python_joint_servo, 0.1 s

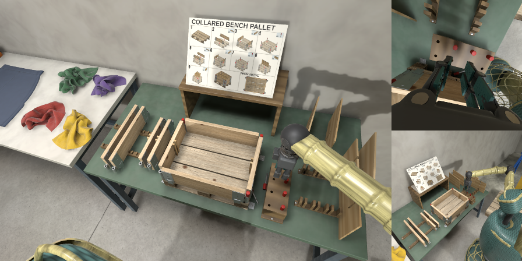R joints 144 63 41 118 -70 -82 141, 614 -375 191, 1 0 -100, -99 13 -1, 31. Torso joints 459. Base. Camera 139 -233 1062, 57 22 -79, 22 -97 -11
arm.servo_j([2.519, 1.108, 0.714, 2.056, -1.228, -1.425, 2.455])
arm.gripper.move(0.031)
torso.move(0.459)
base.move(0.000, 0.000, 0.000)

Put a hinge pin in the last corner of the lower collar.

arm.servo_j([2.518, 1.143, 0.682, 2.039, -1.260, -1.422, 2.411])
arm.gripper.move(0.037)
